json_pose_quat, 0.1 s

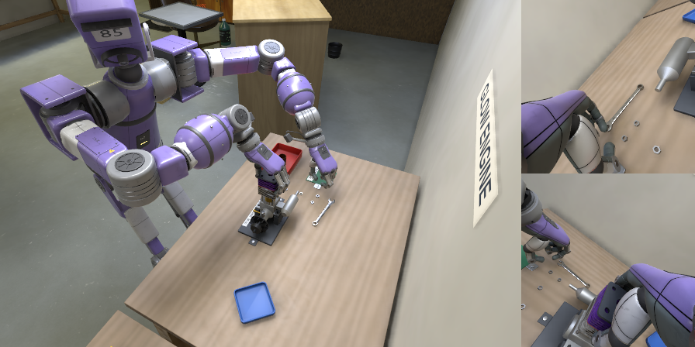R 491 110 153, 0 0 -100, 98 18 0, 50, tips 16 14 124, 21 79 125, 4 79 125, -12 79 122. L 560 298 46, 0 0 -100, -95 30 0, 9, tips 17 -30 107, 18 -65 107, 6 -43 74, -10 -40 66. Base. Camera 876 -425 796, -46 58 -68, 79 61 -1
{"right": {"position": [0.491, 0.110, 0.153], "rotation": [0.002, 0.642, 0.767, 0.000], "gripper": 0.050, "thumb": [0.016, 0.014, 0.124], "index": [0.021, 0.079, 0.125], "middle": [0.004, 0.079, 0.125], "ring": [-0.012, 0.079, 0.122]}, "left": {"position": [0.560, 0.298, 0.046], "rotation": [0.000, -0.593, 0.805, 0.001], "gripper": 0.009, "thumb": [0.017, -0.030, 0.107], "index": [0.018, -0.065, 0.107], "middle": [0.006, -0.043, 0.074], "ring": [-0.010, -0.040, 0.066]}, "base": [0.000, 0.000, 0.000]}

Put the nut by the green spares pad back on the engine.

{"right": {"position": [0.491, 0.109, 0.148], "rotation": [0.002, 0.642, 0.766, -0.001], "gripper": 0.035, "thumb": [0.017, 0.040, 0.119], "index": [0.020, 0.063, 0.122], "middle": [0.005, 0.071, 0.124], "ring": [-0.012, 0.075, 0.121]}, "left": {"position": [0.560, 0.298, 0.047], "gripper": 0.010, "thumb": [0.017, -0.029, 0.107], "index": [0.017, -0.065, 0.107], "ring": [-0.009, -0.040, 0.066]}}
